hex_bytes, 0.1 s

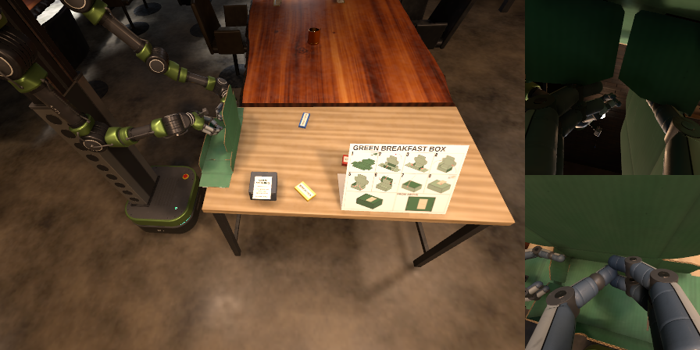R -270 854 865, 69 69 20, 18 10 -98, 0, tips 0 -3 144, 12 4 146, -12 3 144. L -271 932 1018, -14 11 -98, 99 11 -13, 50, tips 0 49 151, 12 -19 144, -12 -16 143. Base. Camera 1817, -6 82 56, 100 7 0

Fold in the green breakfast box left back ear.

88380C7DF79A8D27E7FFF8008008008008008008008008008008008008008008009ED800800800800800800800800800800800800
